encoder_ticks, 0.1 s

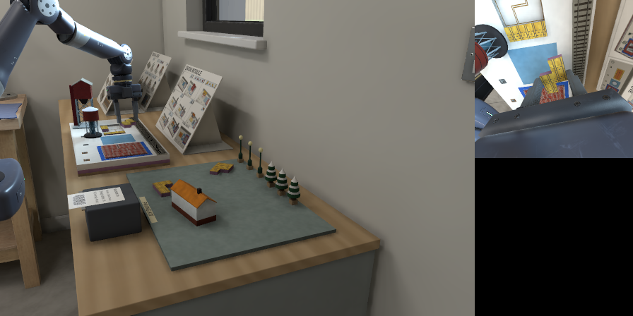R joints -38 51 61 -9 73 122, 511 312 108, 2 -16 -99, 99 15 0, 51. Torso joints 512. Base. Camera 303 -1121 452, 39 86 -33, 91 -40 1
1616,2626,2739,1951,2884,3435,51,512,0,0,2048

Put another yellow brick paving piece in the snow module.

1559,2679,2657,1963,2921,3531,45,512,0,0,2048
